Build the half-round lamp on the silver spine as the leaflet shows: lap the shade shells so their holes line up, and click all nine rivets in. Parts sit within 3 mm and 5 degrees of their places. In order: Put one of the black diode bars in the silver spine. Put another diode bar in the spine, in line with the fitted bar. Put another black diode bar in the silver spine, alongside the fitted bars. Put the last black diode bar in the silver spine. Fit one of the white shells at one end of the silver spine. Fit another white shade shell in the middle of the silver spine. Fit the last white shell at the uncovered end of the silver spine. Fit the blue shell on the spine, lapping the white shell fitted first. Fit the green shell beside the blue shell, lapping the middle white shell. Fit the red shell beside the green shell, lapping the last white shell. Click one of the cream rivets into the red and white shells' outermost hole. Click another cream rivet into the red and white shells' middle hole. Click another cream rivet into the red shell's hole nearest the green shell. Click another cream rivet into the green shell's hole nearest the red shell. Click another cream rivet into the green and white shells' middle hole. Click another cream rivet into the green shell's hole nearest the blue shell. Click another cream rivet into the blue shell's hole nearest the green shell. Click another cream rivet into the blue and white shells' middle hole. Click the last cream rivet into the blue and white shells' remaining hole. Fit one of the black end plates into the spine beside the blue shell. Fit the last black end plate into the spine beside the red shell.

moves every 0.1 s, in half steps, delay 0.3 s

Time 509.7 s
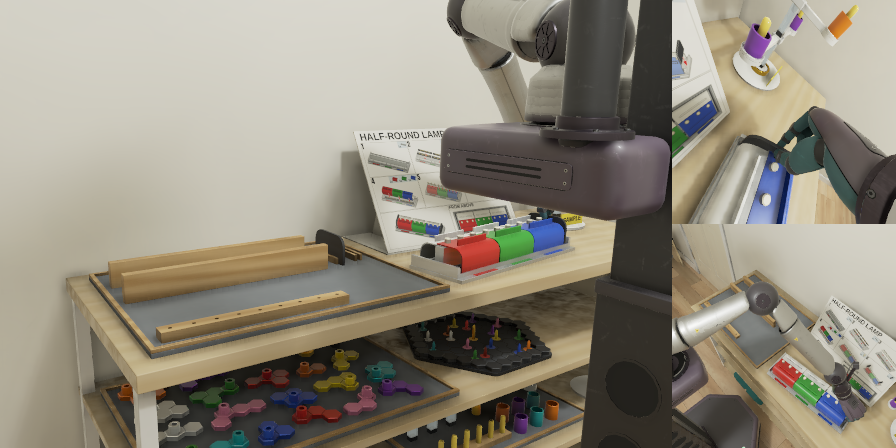C513 R626572607502600501582498557000t516538624i517554625m507545562r490543556l478542551e562465535

hold
Rt500497500
hold
hold
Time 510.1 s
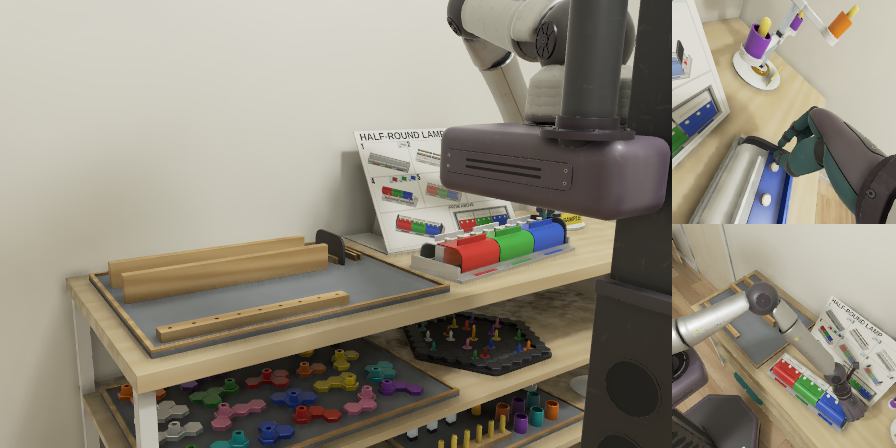C513 R626572607502600501582498557003t516534624i516558625m507545562r490543556l478542551e562465535

hold
R500486498
R500476498
R500476498i500502500m500500501
Rt499500501i499503501m500500502r500498503l500500503
Rm500499507r500498506l501498505
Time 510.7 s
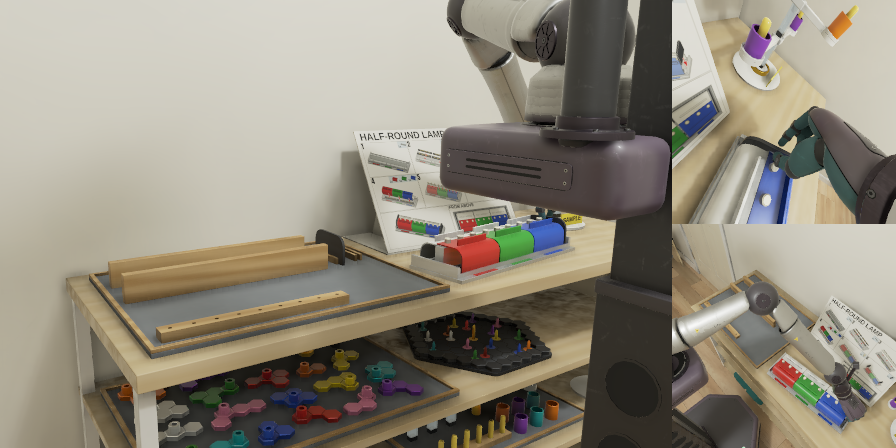C513 R626571607502600501582498557005t516532623i516559625m507545562r490543556l478542551e562464534

Rm500499504r500499505l501497506
Rm499499507r500500503l500499503
Rt500499500m499500505r500500502l500500502
Rm500500505r500500502l500500502
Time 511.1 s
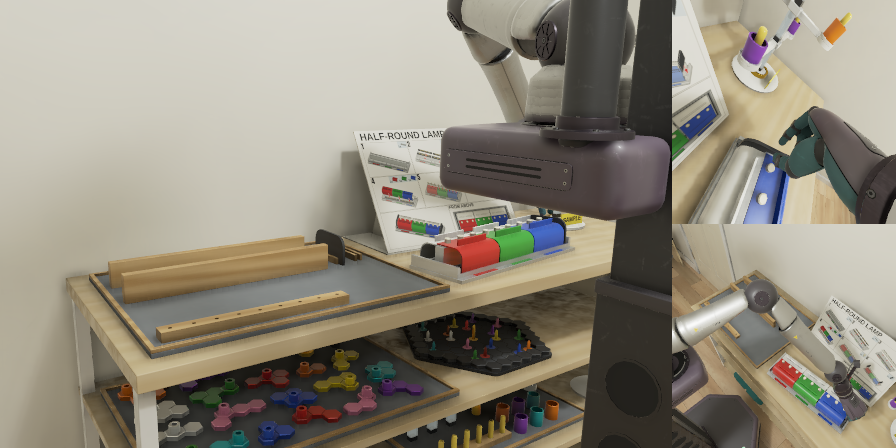C513 R626569607502600501582498557006t515532624i516562626m507544567r490541560l478541555e562463534

Rr500500502e512492500
Rm500500502r500500502e524484500
Rr500500502l500500501e532478499
Re536478500
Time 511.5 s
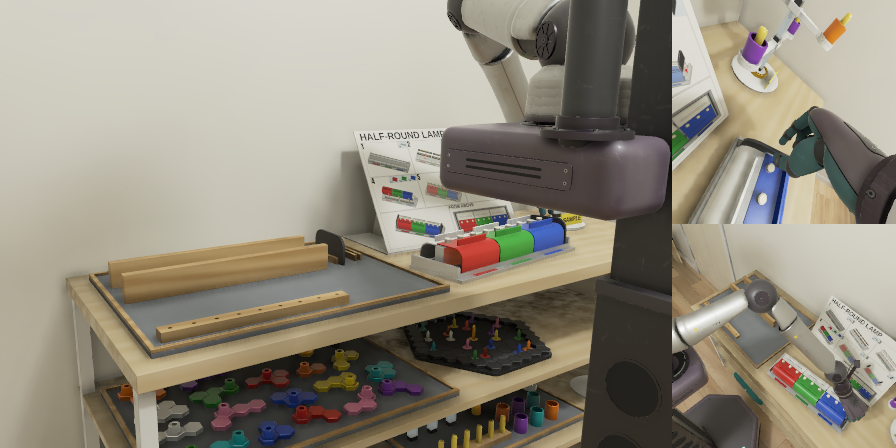C513 R626569607502600501582498557006t515531624i516562626m506543572r490541563l478540558e562463534

Rr500500501l501499501e536480500
Re538480500
Re540480497
Re544480497
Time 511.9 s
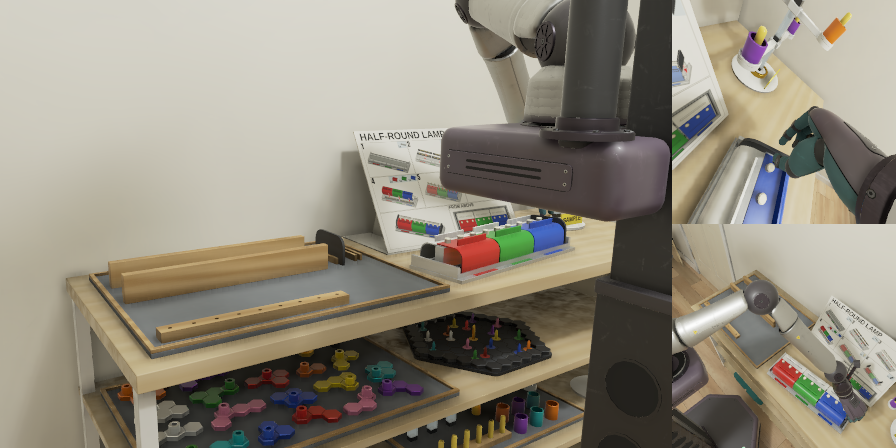C513 R626569607502600501582498557007t515531624i516562626m506543574r490541565l478540559e567459534

Re546480496
Re550480496
Re554482495
Re558484494
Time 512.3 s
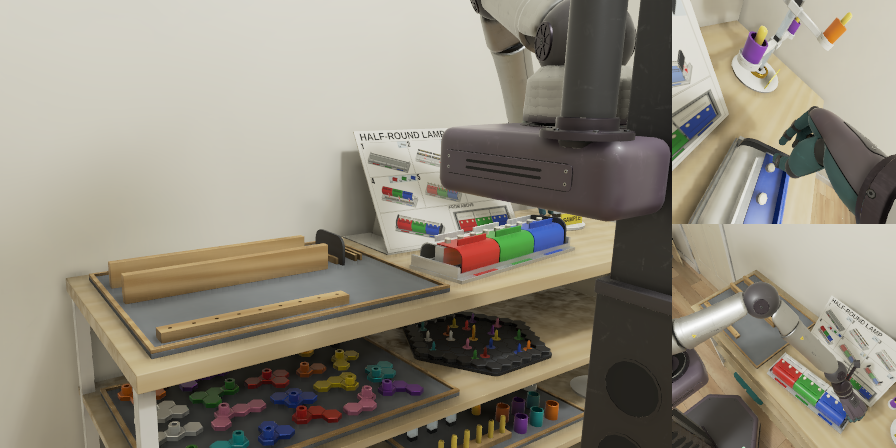C513 R626569607502600501582498557007t515531624i516562626m506543574r490540566l479539560e572456533

Re561486492
Re560490492
hold
hold
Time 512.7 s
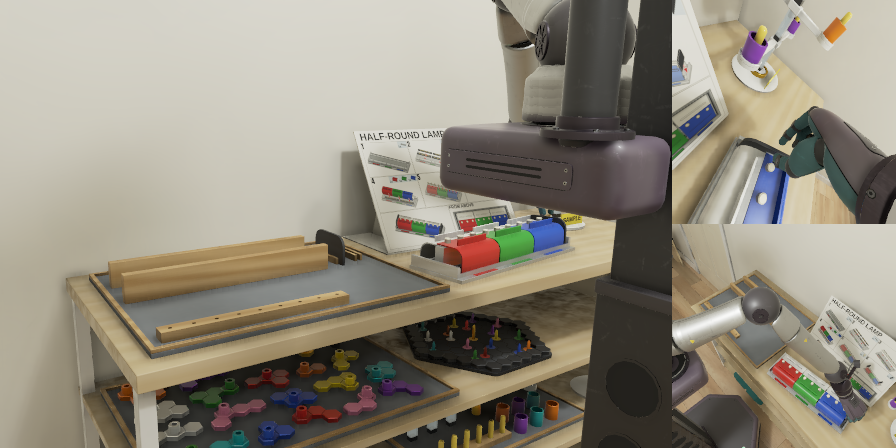C513 R626569607502600501582498557007t515531624i516562626m506543574r490540566l479539560e583453532

hold
hold
hold
R489486494500492500500
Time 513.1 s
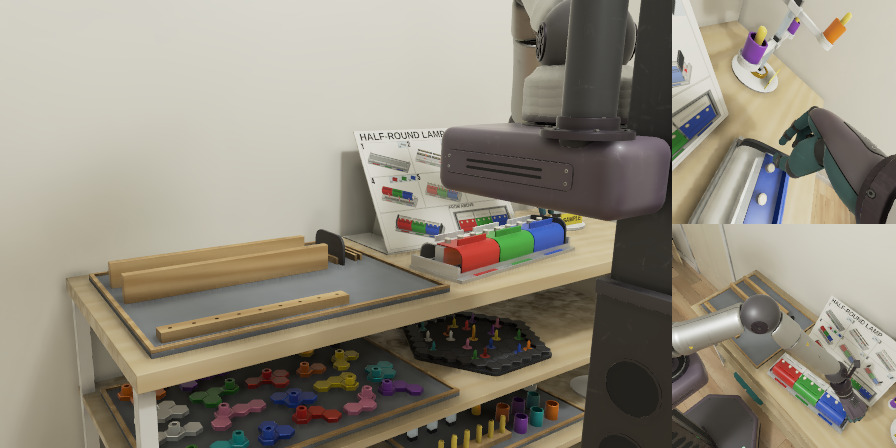C513 R626569607502600501582498557007t515531624i516562626m506543574r490540566l479539560e588452532

R474476488500482500500
R448476480500464500500
R427484474500450500500
R412494468498438500500
R402500461498432502500
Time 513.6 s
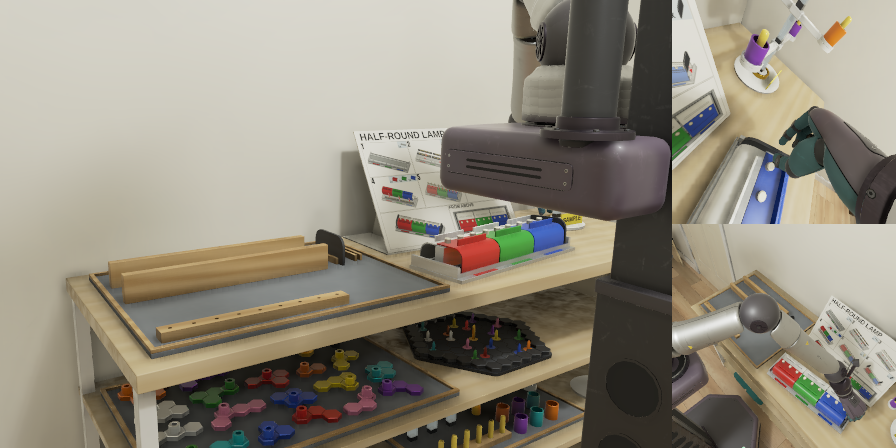C513 R624567607502600501579498562007t515531624i516562626m506543574r490540566l479539560e586448530

R398500458496430503500e334518487
R396496458498430502500e337530482
R396492462498430502500e373526479
R399492464500428502500e409516479
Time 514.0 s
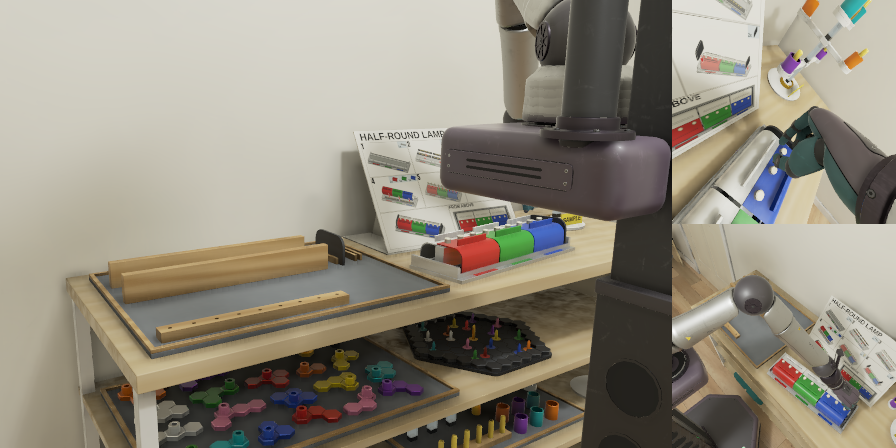C513 R612566603502600501558498582007t515531624i516562626m506543574r490540566l479539560e574445529

R399494464500428502500
R399496464500428500500
R397498464500428500500
R397498464500428500500
